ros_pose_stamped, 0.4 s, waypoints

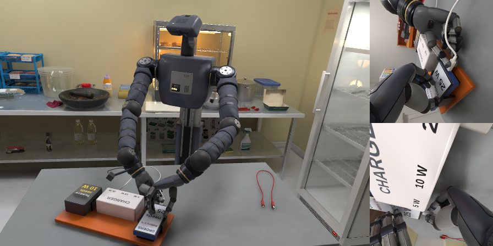R 678 135 47, 31 95 -9, -17 -3 -99, 0, tips 14 39 124, 16 56 125, 6 45 63, -10 43 56, -22 42 51. L 755 161 70, 58 2 -81, -5 100 -1, 28, tips 15 -25 124, 21 -68 125, 4 -68 125, -12 -69 122, -28 -71 109. Base. Camera 1412 431 666, -89 -27 -35, -31 95 6
right_pose: {position: {x: 0.6776, y: 0.1348, z: 0.0466}, orientation: {x: -0.717, y: 0.172, z: -0.057, w: 0.673}}
right_gripper: {position: 0.0000}
right_thumb: {thumb_x: 0.0143, thumb_y: 0.0389, thumb_z: 0.1241}
right_index: {index_x: 0.0160, index_y: 0.0564, index_z: 0.1254}
right_middle: {middle_x: 0.0065, middle_y: 0.0450, middle_z: 0.0628}
right_ring: {ring_x: -0.0098, ring_y: 0.0428, ring_z: 0.0561}
right_little: {little_x: -0.0217, little_y: 0.0420, little_z: 0.0511}
left_pose: {position: {x: 0.7547, y: 0.1609, z: 0.0701}, orientation: {x: -0.027, y: 0.951, z: 0.002, w: 0.307}}
left_gripper: {position: 0.0277}
left_thumb: {thumb_x: 0.0149, thumb_y: -0.0253, thumb_z: 0.1242}
left_index: {index_x: 0.0213, index_y: -0.0678, index_z: 0.1251}
left_middle: {middle_x: 0.0041, middle_y: -0.0683, middle_z: 0.1255}
left_ring: {ring_x: -0.0125, ring_y: -0.0687, ring_z: 0.1217}
left_little: {little_x: -0.0276, little_y: -0.0707, little_z: 0.1094}
base: {forward: 0.0000, left: 0.0000, turn_left: 0.000}

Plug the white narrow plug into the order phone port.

right_pose: {position: {x: 0.6790, y: 0.1353, z: 0.0444}, orientation: {x: -0.717, y: 0.172, z: -0.055, w: 0.673}}
right_gripper: {position: 0.0033}
right_thumb: {thumb_x: 0.0156, thumb_y: 0.0300, thumb_z: 0.1240}
right_index: {index_x: 0.0164, index_y: 0.0626, index_z: 0.1246}
right_middle: {middle_x: 0.0065, middle_y: 0.0450, middle_z: 0.0713}
right_ring: {ring_x: -0.0098, ring_y: 0.0404, ring_z: 0.0645}
right_little: {little_x: -0.0207, little_y: 0.0397, little_z: 0.0584}
left_pose: {position: {x: 0.7545, y: 0.1616, z: 0.0629}, orientation: {x: -0.027, y: 0.953, z: 0.009, w: 0.301}}
left_gripper: {position: 0.0370}
left_thumb: {thumb_x: 0.0149, thumb_y: -0.0233, thumb_z: 0.1242}
left_index: {index_x: 0.0233, index_y: -0.0808, index_z: 0.1271}
left_middle: {middle_x: 0.0041, middle_y: -0.0702, middle_z: 0.1255}
left_ring: {ring_x: -0.0125, ring_y: -0.0707, ring_z: 0.1217}
left_little: {little_x: -0.0276, little_y: -0.0727, little_z: 0.1094}
base: {forward: -0.0002, left: 0.0000, turn_left: 0.000}
